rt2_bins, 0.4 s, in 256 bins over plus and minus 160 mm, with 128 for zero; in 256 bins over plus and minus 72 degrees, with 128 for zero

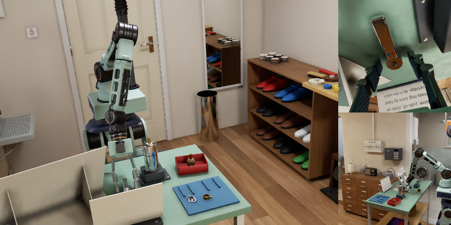R 587 -81 28, 55 -8 -83, 14 99 0, 60. Base. Camera 1865 -289 838, -88 29 -37, 34 94 -8

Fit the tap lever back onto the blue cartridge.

0 128 128 128 128 128 128 217 128 128 128
